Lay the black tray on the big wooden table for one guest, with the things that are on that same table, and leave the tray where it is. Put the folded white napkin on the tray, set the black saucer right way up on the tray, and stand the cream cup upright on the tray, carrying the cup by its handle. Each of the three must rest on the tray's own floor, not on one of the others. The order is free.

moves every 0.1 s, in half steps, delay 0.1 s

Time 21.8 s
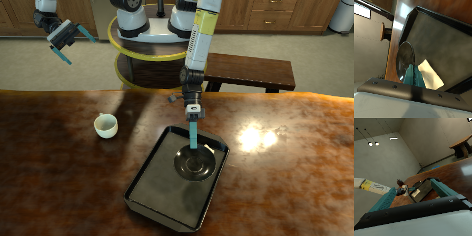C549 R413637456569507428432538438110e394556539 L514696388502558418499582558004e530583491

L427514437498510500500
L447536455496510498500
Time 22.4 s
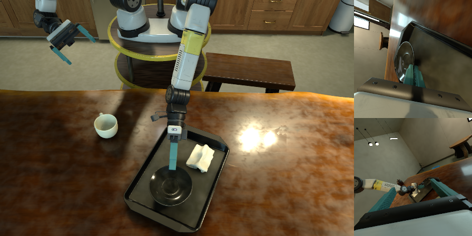C549 R413637456569507428432538438110e394556539 L497707373494557418505582557004e522599481

L504516504
L504510504
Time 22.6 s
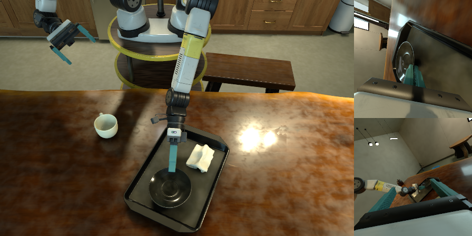C549 R413637456569507428432538438110e394556539 L497709373493557418506582557004e522601480

hold
hold
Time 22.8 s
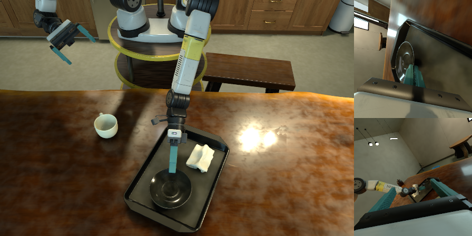C549 R413637456570507428432538437110e394556539 L497711373493557418505582557004e522602480

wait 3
L502496502
hold
L502496502
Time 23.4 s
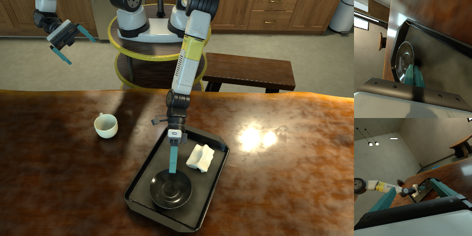C549 R413637456570507428432538437110e394556539 L497711373493557418505582557004e522602480

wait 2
R502510500503500506460 L502498502500500502517
R504526496507500511460
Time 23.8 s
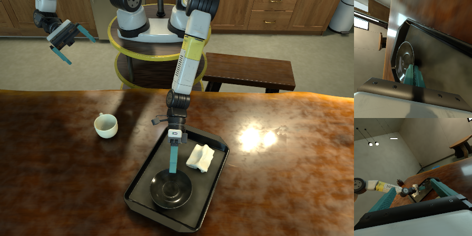C549 R413637456570507428432538437110e394556539 L498711373493557418505582557004e523602480

R507544491514500519460
R509558489519500526500
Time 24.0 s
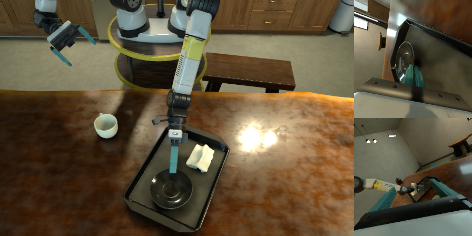C549 R413640455569512429430537438110e394556538 L498711373493558419505582558004e523602480

R509564489521502532460 L500496502
R507568489521502532466 L501498506
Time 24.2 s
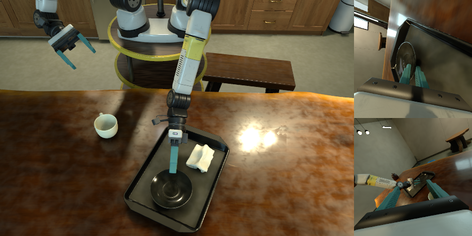C549 R414646453568523430427534441074e396555537 L498711373493558419505582557021e523602480

R507568489523502532500 L502494518e496492502
R505568487523500532500 L503486534
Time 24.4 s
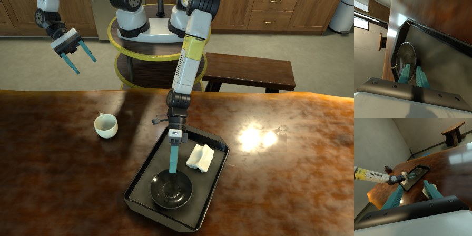C549 R415654452564536432423530444056e398554537 L498710373493557418505582557021e523602480

R505566489521500532500 L505472546
R505568489522502534500 L507456548502500500500
